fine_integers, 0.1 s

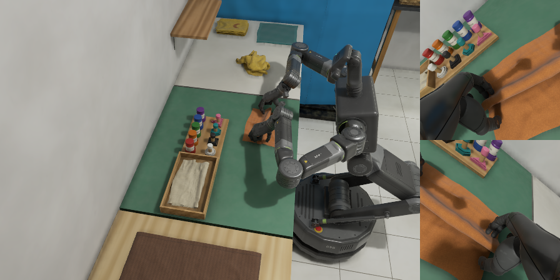R 443 -109 19, -9 7 -99, 100 -3 -9, 47, tips 15 16 124, 24 78 126, 7 78 125, -10 40 66, -21 39 59. L 464 106 19, -10 -6 -99, -99 8 9, 44, tips 15 -18 124, 23 -77 125, 6 -77 126, -10 -40 65, -21 -39 59. Base. Camera 429 1433 1327, 15 -69 -71, -98 -21 -1
44327,-10939,1865,-21786,-20985,216,4672,1465,1601,12414,2383,7759,12561,669,7786,12538,-1001,4035,6614,-2130,3880,5949,46419,10612,1854,20505,-22242,-326,4421,1487,-1754,12404,2334,-7681,12517,619,-7669,12567,-957,-3965,6541,-2126,-3915,5938,0,0,0

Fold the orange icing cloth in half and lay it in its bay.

44148,-10906,1658,-21739,-20942,321,4507,1519,1663,12409,2377,7748,12559,569,7386,12538,-1010,4041,6633,-2089,3945,5892,46075,10621,1551,20453,-22173,-460,4198,1452,-1798,12405,2335,-7744,12515,596,-7280,12538,-959,-3969,6556,-2120,-3889,5931,-10,17,2
